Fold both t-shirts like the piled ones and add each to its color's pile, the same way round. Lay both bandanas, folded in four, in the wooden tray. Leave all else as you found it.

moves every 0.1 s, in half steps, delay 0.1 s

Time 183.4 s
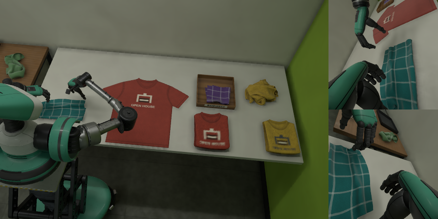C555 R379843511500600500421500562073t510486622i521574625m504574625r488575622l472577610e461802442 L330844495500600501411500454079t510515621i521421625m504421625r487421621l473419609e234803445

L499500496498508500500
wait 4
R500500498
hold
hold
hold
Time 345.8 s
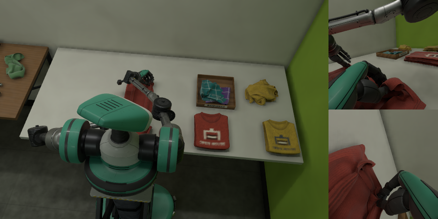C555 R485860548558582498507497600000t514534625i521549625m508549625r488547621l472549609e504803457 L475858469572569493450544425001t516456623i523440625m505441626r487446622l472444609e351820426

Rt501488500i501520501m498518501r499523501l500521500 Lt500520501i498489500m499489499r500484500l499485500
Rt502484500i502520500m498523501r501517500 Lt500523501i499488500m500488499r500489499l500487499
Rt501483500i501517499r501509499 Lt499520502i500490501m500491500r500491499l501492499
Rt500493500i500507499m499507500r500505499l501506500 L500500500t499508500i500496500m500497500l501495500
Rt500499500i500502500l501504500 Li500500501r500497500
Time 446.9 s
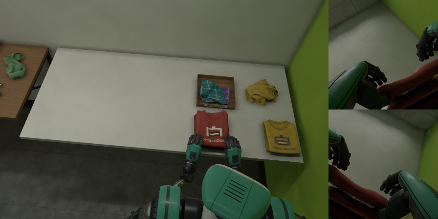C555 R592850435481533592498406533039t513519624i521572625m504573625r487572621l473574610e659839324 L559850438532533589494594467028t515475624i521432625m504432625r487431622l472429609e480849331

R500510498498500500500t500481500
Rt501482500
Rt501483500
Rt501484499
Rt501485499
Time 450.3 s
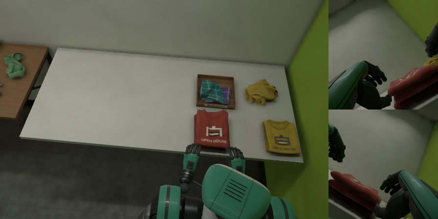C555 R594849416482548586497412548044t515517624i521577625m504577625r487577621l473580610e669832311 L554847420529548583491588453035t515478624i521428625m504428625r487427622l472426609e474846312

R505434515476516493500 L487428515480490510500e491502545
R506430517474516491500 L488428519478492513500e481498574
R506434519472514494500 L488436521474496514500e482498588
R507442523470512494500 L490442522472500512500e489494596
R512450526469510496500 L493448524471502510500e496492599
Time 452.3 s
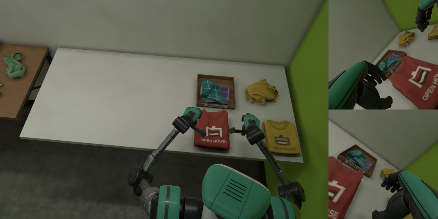C555 R611817440505597526517474595060t515510624i521584625m504584625r487585621l473586609e655825357 L549814446513597522451526417040t515481624i521426625m504426625r487425622l472423609e480828374

hold
hold
B504500500
B509501500
B515502500
B519503500
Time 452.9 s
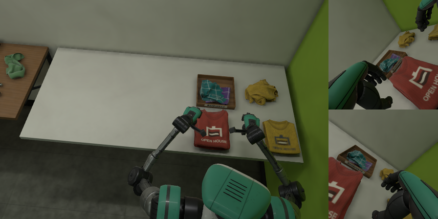C555 R611816441505596526517474595060t515510624i521584625m504584625r487585621l473586609e655825358 L549814447513596523451526417040t515481624i521426625m504426625r487425622l472423609e480828376

B525503501
B529503501
R500500502 B534504501
B537505501
B540505501
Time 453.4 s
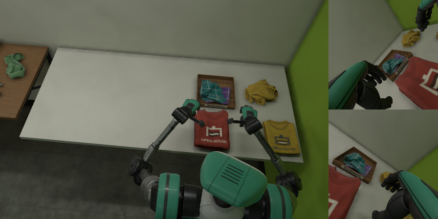C555 R610817455504597526517474595060t515510624i521584625m504584625r487585621l473586609e655825371 L548814461513596523451526417040t515481624i521426625m504426625r487425622l472423609e479828388

B541505501
B542505501
B542506501
B542505501
B540505501
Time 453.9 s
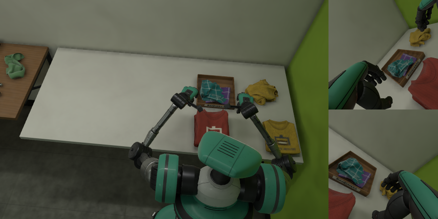C555 R609817476504597526516474595060t515510624i521584625m504584625r487585621l473586609e654825393 L547814482513597523452526416040t515481624i521426625m504426625r487425622l472423609e479828409

B538505501
B535505501
B532504501
B527503500
B522503500
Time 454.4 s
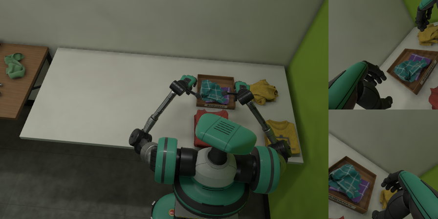C555 R608817496504597526516474595060t515510624i521584625m504584625r487585621l473586609e653825412 L546814501513597522452526416040t515481624i521426625m504426625r487425622l472423609e478828428

B516502500
B511501501
hold
hold
hold
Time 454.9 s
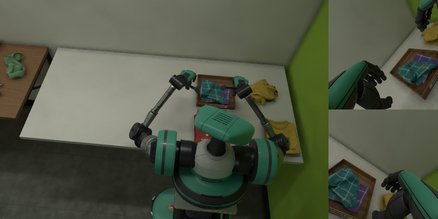C555 R608817504504597526516474595060t515510624i521584625m504584625r487585621l473586609e653825420 L546814509513597522452526416040t515481624i521426625m504426625r487425622l472423609e478828435

hold
hold
hold
hold
hold
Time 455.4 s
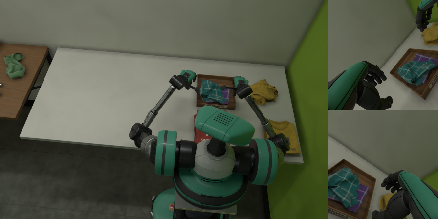C555 R608817503504597526516474595060t515510624i521584625m504584625r487585621l473586609e653825420 L546814508513597523452526416040t515481624i521426625m504426625r487425622l472423609e478828435

R511504502498502500500 L515500503500502500500
R524510505496504501500 L533502510500504500500
R539518508494506501500 L552504516500508500500
R549524510494506501500 L565504519500510500500
R556528513494508501500 L574504521500512500500
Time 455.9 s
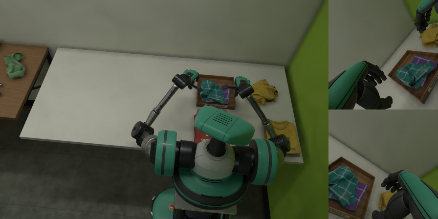C555 R612819504504597523518476595060t515510624i521584625m504584625r487585621l473586609e654825418 L551815510514597522450526418040t515481624i521426625m504426625r487425622l472423609e481827438

R556526513492508502500 L576502521502512500500
R555526511492508502500 L574504521502512500500
R553524511494508501500 L572504522500510500500
R549524510494508501500 L567504519500510500500
R543520509495508503500 L559502516502508500500
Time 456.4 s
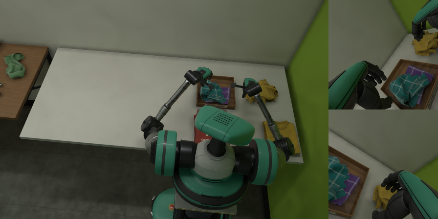C555 R626826507505598517525482595060t515510624i521584625m504584625r487585621l473586609e659825414 L570816515515597520442525423040t515481624i521426625m504426625r487425622l472423609e494824444

R532516508496506501500 L544502513502506500500
R524510505498504500500 L531500510502504500500e512486510
L515500503e500488508
hold
hold
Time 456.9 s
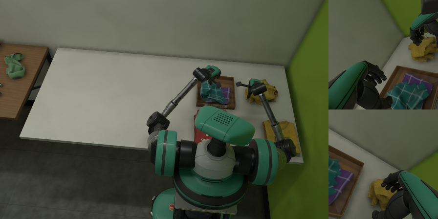C555 R634829509504599514530486594060t515510624i521584625m504584625r487585621l473586609e660825413 L581817519516597520438526426040t515481624i521426625m504426625r487425622l472423609e500820447

L500498500
hold
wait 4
R501504504498494500500t500502500r500497500l500497500
R504508507498486500500t500509500i500496500m500498500
R509514512496478501500t500502500i500498500r500498500
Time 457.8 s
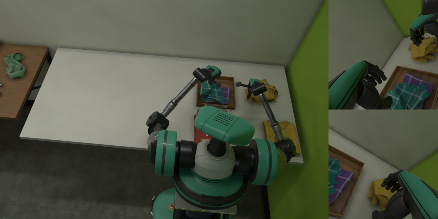C555 R634830509504599513528486595060t515510624i521584625m504584625r487584621l473585609e660825413 L581817518516597520438526426040t515481624i521426625m504426625r487425622l472423609e500820447

R511518514496472501500t500505500i500497500m500498500
R512520516496468503500t500498500i500499500
R512522516496468503500t500498500m500499500
R511524514496468501500
R509524514496468501500
